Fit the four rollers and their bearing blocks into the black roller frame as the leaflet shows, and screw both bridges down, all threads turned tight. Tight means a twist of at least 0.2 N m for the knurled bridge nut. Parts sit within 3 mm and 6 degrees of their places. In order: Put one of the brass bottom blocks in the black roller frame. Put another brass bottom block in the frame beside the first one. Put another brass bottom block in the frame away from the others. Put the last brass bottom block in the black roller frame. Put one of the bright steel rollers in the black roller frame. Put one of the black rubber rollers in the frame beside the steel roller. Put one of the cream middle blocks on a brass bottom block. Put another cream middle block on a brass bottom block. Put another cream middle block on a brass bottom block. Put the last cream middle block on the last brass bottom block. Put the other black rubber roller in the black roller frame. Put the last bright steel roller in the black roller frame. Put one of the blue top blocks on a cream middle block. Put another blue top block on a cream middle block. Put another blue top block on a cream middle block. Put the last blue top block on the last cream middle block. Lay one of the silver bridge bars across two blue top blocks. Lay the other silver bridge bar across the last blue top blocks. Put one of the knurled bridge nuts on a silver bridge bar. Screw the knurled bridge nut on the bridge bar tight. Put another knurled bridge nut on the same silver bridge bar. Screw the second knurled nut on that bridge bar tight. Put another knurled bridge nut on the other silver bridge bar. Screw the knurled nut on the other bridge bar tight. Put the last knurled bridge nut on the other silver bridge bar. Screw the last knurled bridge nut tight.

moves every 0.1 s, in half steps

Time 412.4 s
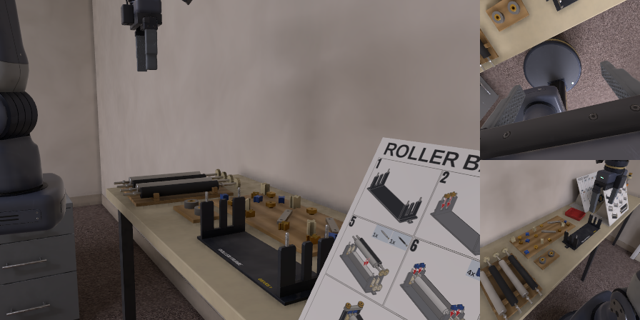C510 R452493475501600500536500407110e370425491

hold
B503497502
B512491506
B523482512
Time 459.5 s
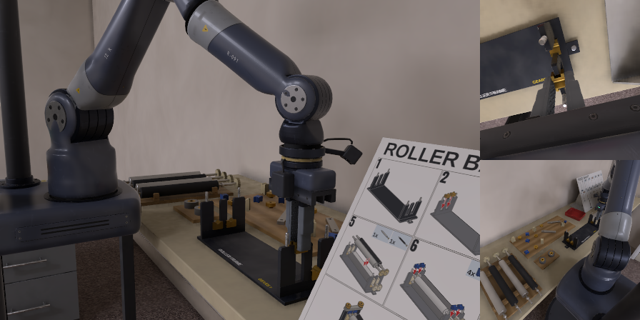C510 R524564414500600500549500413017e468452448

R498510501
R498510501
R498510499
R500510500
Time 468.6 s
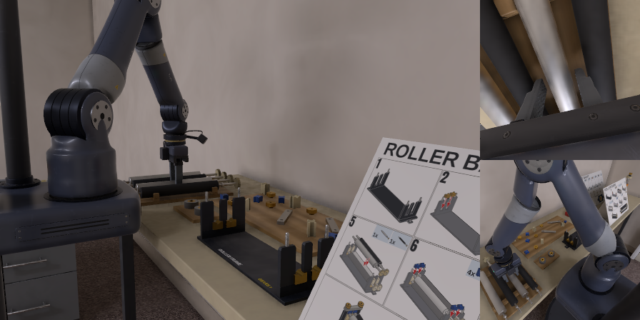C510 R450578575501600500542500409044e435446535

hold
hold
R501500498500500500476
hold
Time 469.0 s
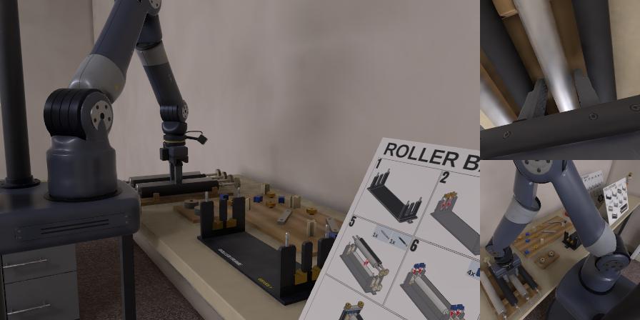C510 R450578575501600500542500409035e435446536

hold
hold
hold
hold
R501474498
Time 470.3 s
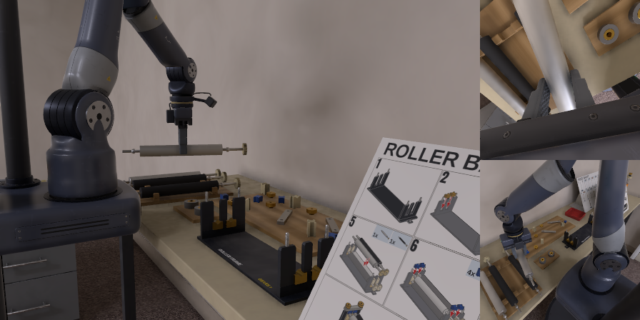C510 R459548557500600500517500402032e429430508

R546488405501530498500
R547494401501534498500
R546496403498534499500
R546498405498534499500
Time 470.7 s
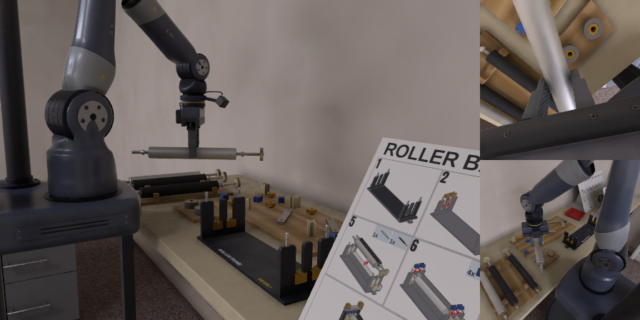C510 R470548536500600500492500400032e429428497

R548498406500534500500
R546498403500534500500
R546498403498534499500
R546498403499536498500
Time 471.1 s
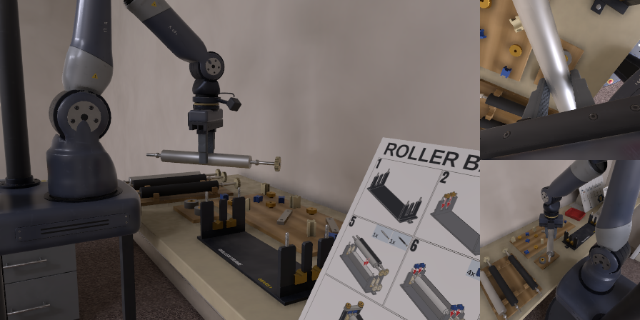C510 R478548518499600500469500405032e430427490

R548498404499536498500
R548498404498534499500
R549498402500534500500
R547498401500534500500
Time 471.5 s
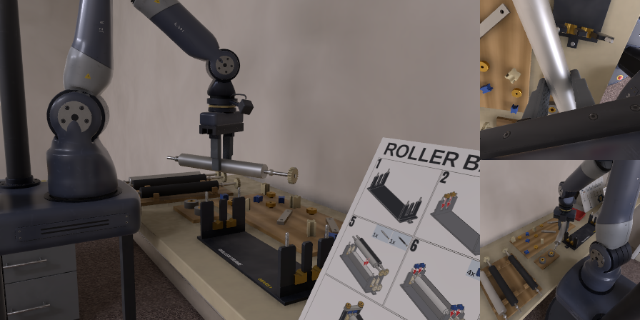C510 R490548495500600501442501418032e434428485

R546498403498534499500
R548498406498532499500
R548500406498530499500
R546500403499528498500
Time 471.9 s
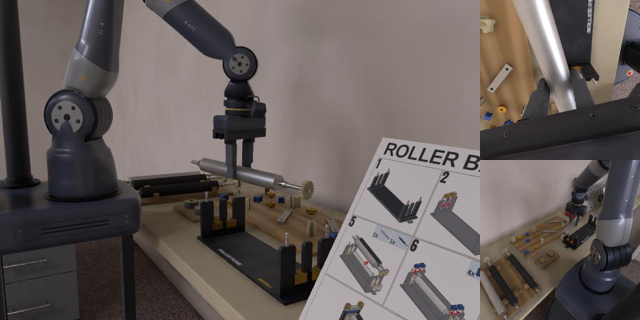C510 R501549474500600501424500435032e441430480

R546500403499528498500
R545504407498526499500
R543512415498522499500
R533524433498514499500
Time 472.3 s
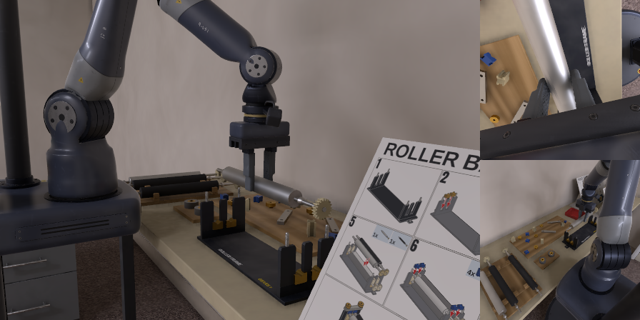C510 R510551455500600501413500450032e450434472

R523534451
R514534473
R508526488
R503512497
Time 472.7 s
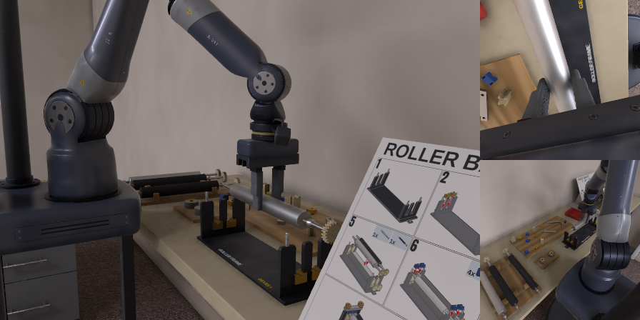C510 R513558450500600500413500451032e458438467

R500502500
hold
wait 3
R498496501
hold
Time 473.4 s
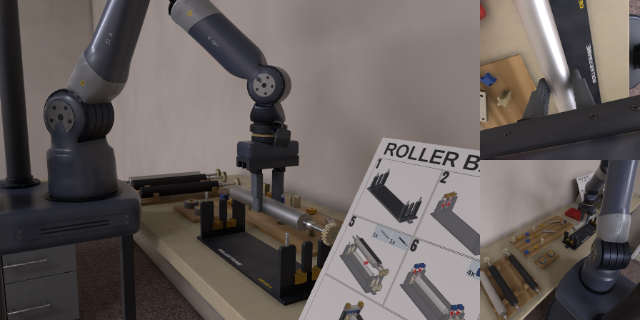C510 R513559450500600500413500451032e458438467

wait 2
R499498502
R501502502
R501504502
R500506500
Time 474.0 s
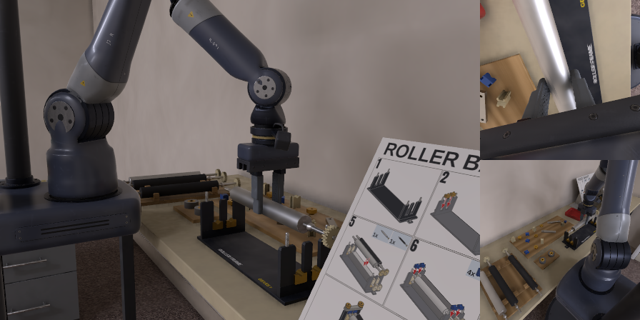C510 R513560450500600500413500451032e459439467

R498506499
R498506499
R498506499
R498508501
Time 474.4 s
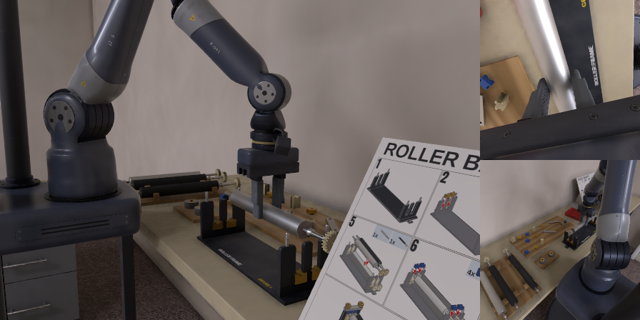C510 R513562450500600500413500451032e461440466

R499506502
R500506500
R498506499
R498506499
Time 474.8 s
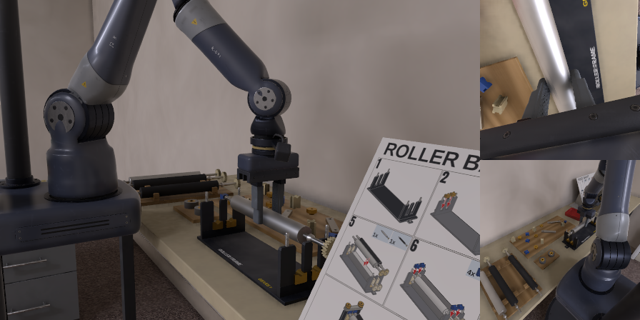C510 R513565450500600500413500451032e462441466

R498506499
R500508500
R499508502
R498506501
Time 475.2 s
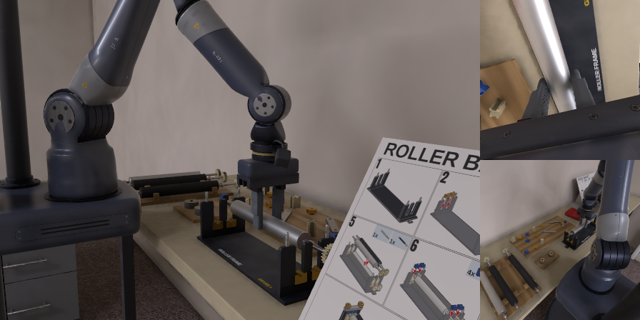C510 R513567450500600500413500451032e464442465

R498506499
R498506499
R500506500
R498506501
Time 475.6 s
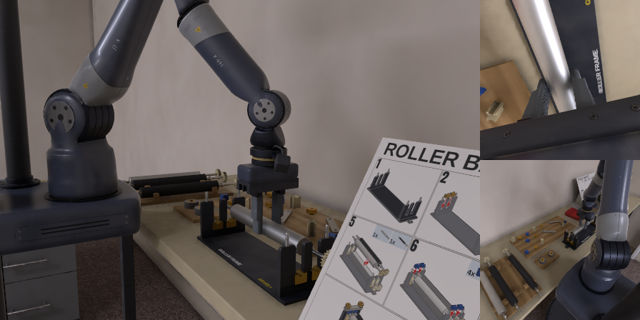C510 R513570450500600500413500451032e466443465

R498506501
R498506499
R500508500
R500508500
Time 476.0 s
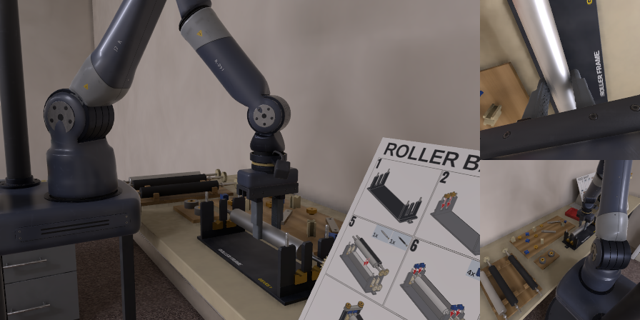C510 R513572450500600500413500451032e467445464

R498506499
R498504499
R498506501
R499506502
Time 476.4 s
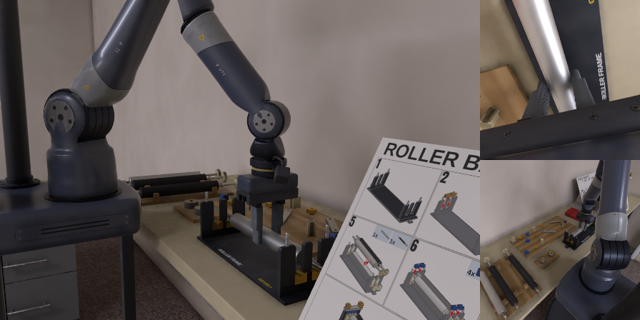C510 R513575450500600500413500451032e469446464

R500504500
R498504499
R498502501
hold
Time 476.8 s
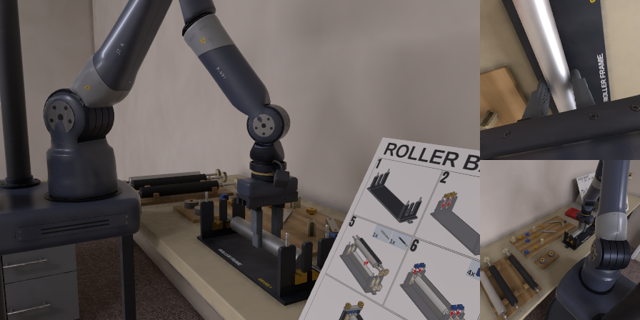C510 R513576450500600500413500451032e470447463

hold
R500502500500500500510
R500502500500500500507
R498500499
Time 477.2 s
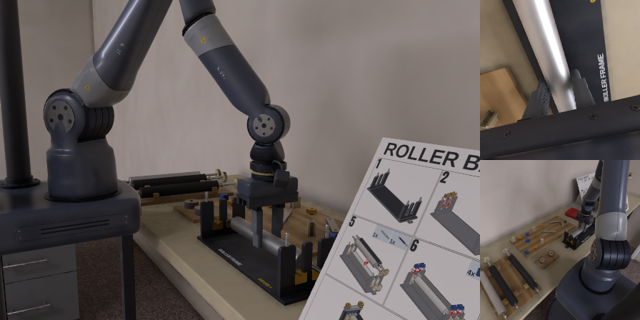C510 R513576450500600500413500451032e470447463

hold
hold
hold
hold
hold
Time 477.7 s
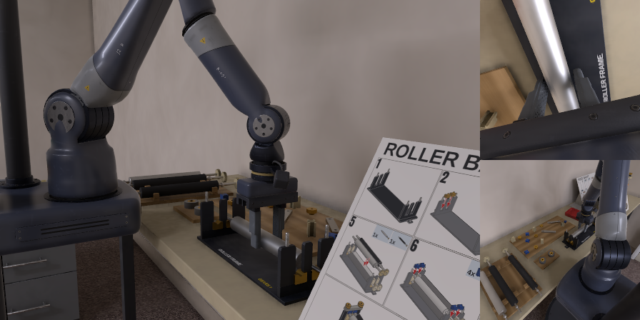C510 R513576450500600500413500451039e470447463

R499476502
R499450502500500500505
R498426508500498500500
R493414517500494500500
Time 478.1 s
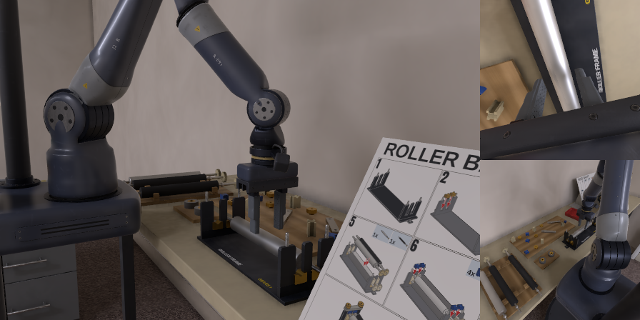C510 R513567451500600500413500450044e464442466

R485418542500484500500
R480434567502476501500
R474458586502472501500
R471478596499470502500
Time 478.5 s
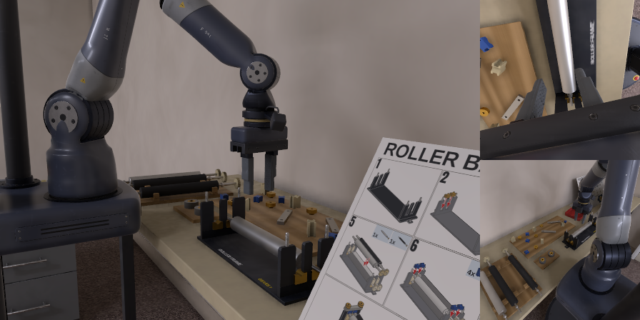C510 R508552464501600500422500437044e451433475

R470492599499468502500
R469498601502466501500
R470500599502464499500
R470500598500464500500
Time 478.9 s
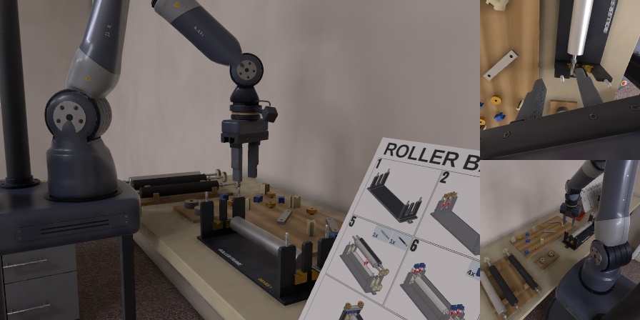C510 R502551486500600500441500419044e445431483

R470500598500464500500
R471500596502466501500
R471500596502464501500
R471500596502464501500
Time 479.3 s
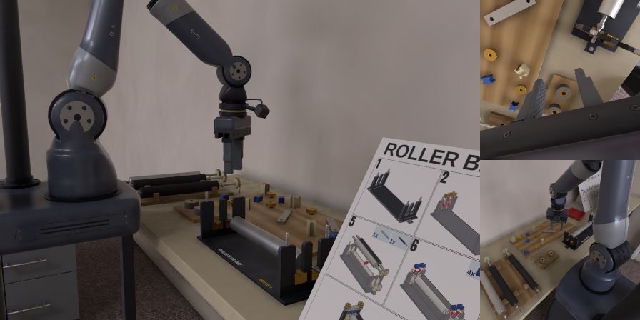C510 R496551505500600499462499408044e441430490

R471500594502464501500
R471500596502464501500
R472500598502464501500
R472502598502464501500
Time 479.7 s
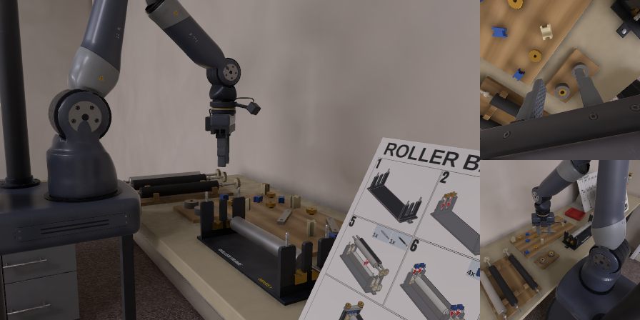C510 R488551528500600499491499400044e440431498

R470502599502464501500
R469502601502466501500
R469506601502466501500
R472512598502466501500
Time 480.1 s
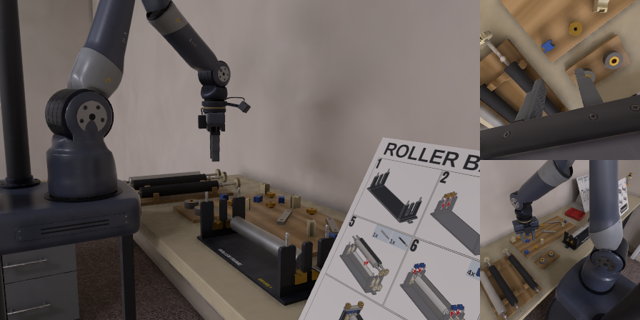C510 R481552550500600500518499402044e440433508

R473520594502470501500
R474528586502474501500
R480536567502478501500
R487542544502482501500
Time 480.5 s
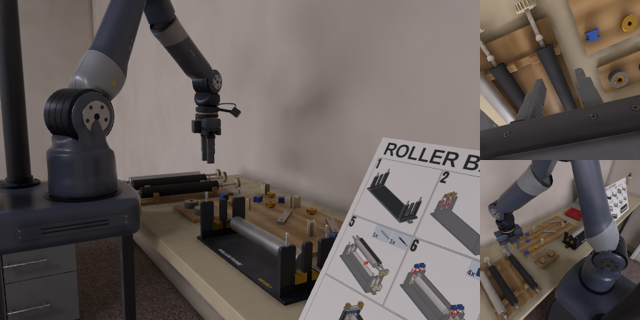C510 R476556567500600500536500407044e442439520

R495540522502488501500
R498532506
R500516500
R501504498500500500500
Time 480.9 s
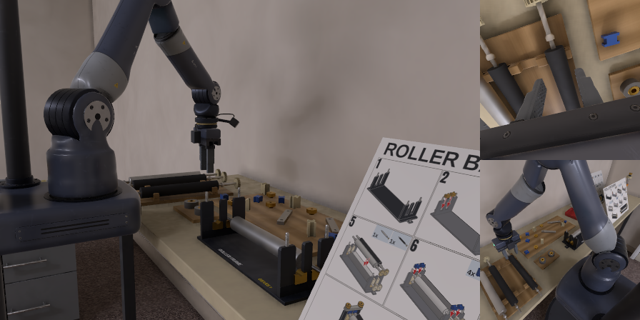C510 R474565572500600500543500410044e444442526

hold
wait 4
R499498496
hold
hold
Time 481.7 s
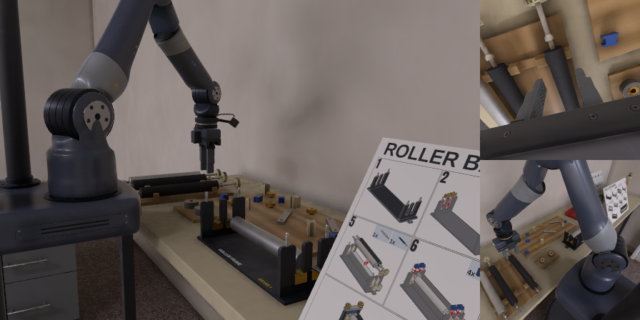C510 R474564571500600500543500410044e444442525

hold
R482504490
R463508483
R453508477
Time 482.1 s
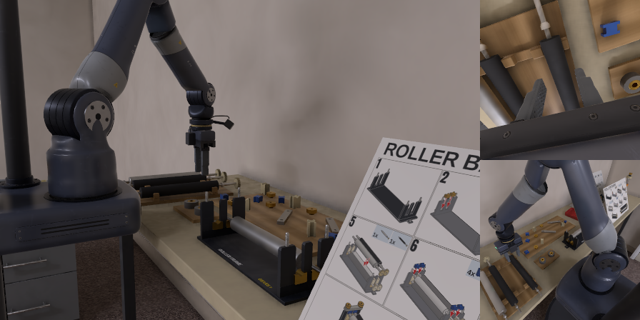C510 R469566569500600500543500410044e442442525

R447510475
R445518475
R449524476
R462532482
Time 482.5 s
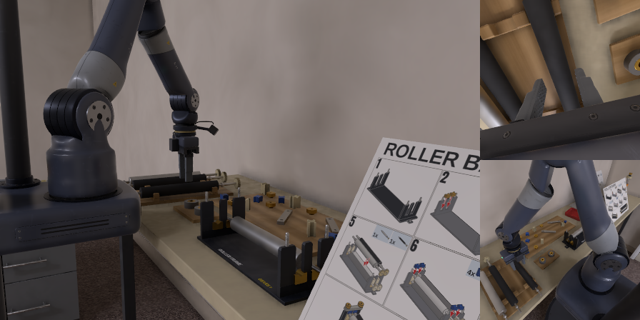C510 R458570564500600500543500410044e438440525

R474538488
R489534495
R497524495
R501512498
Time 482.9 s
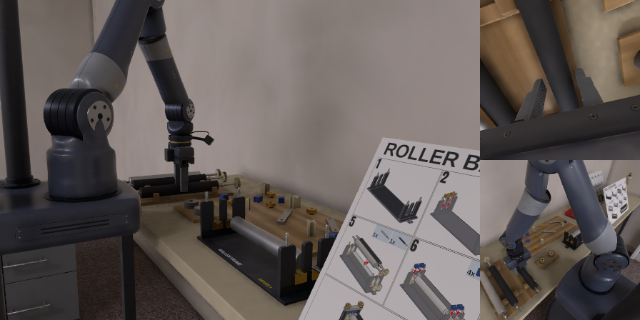C510 R456577563500600500543500410044e439443529

hold
hold
R501498498500500500475
hold
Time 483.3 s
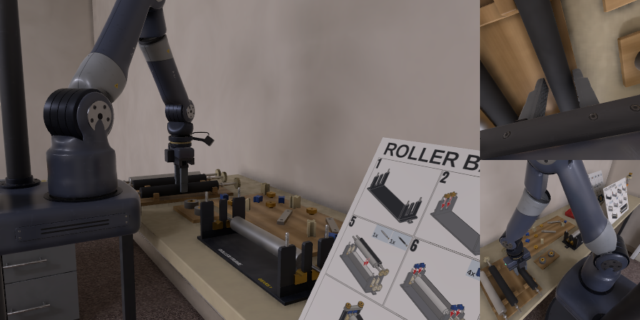C510 R456577563500600500543500410038e439443530

hold
hold
hold
hold
R499474498
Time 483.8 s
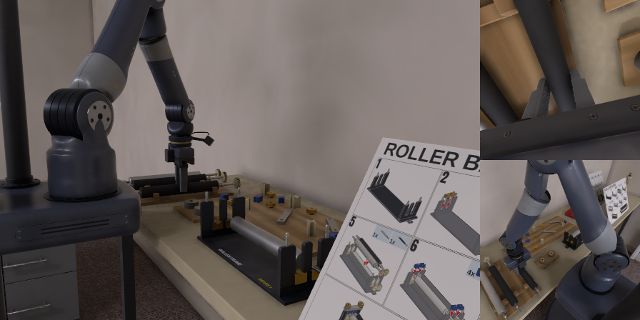C510 R456577563500600499543500410032e439443530

R501448498
R502420494502506499500
R505402485500512500500
R514402462500520500500
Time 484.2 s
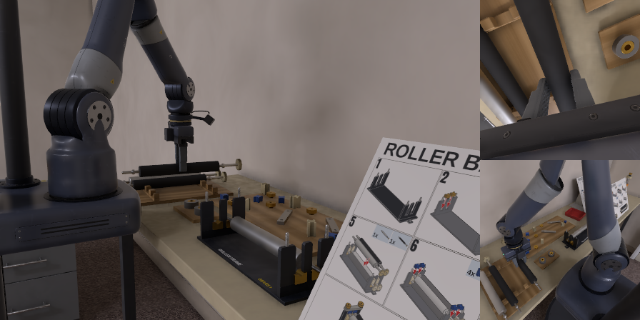C510 R457559561500600500537500407032e434435518

R523418440500526500500
R530440417500532500500
R536462404500534500500
R537482398498534499500
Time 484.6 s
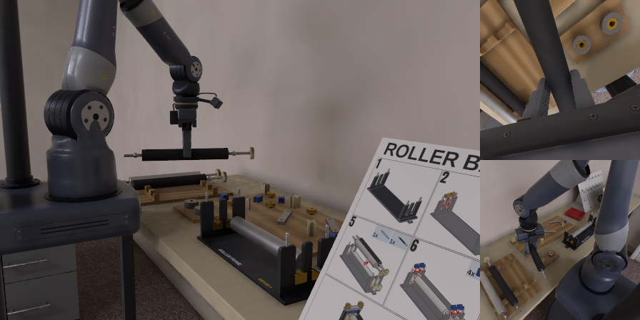C510 R464548543499600501513501401032e428428500

R538494397498536499500
R537498398498538499500
R535500398498538499500
R535500400499536498500
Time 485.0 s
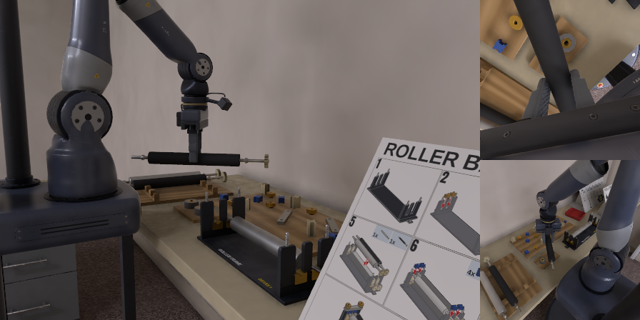C510 R472548521499600500485500401032e426427491

R536500404501536498500
R533500414507534498500
R533502418512532495500
R530500428517530491500
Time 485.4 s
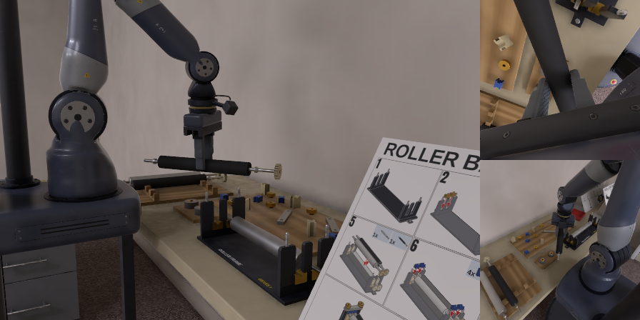C510 R478549505502600506463506407032e426426485

R528498435520526489500
R527498439521524487500
R529498440524524484500
R528498442522524482500
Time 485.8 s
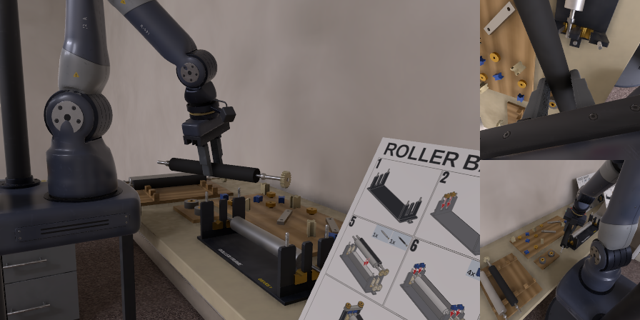C510 R485549490516596524446528421032e425426481

R528498442522524482500
R528498442522522482500
R529496440520522481500
R529496438520522481500
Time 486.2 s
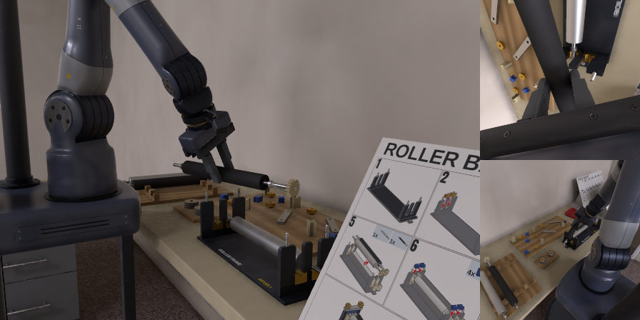C510 R492548477533588535439548437032e429427476

R530496436518522481500
R534496429517524478500
R534498423515526477500
R536502415514526481500
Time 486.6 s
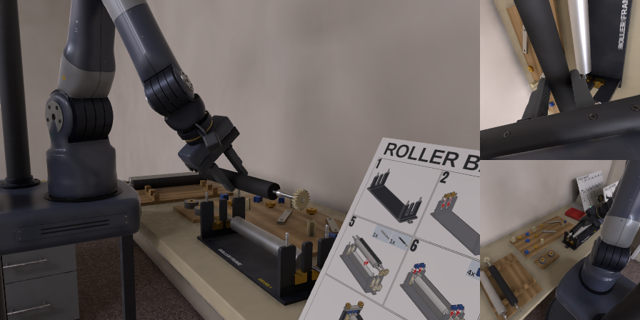C510 R500548461553576538438565456032e436430465

R537510413511524485500
R529524427505516489500
R518534449502508494500
R509534471
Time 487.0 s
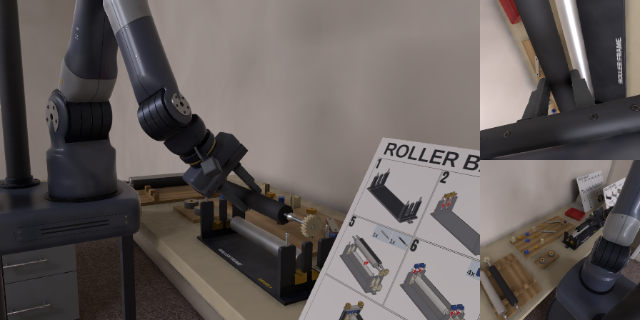C510 R506555447562571535438571466032e444436451

R504528489
R501514498
hold
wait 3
R499498502
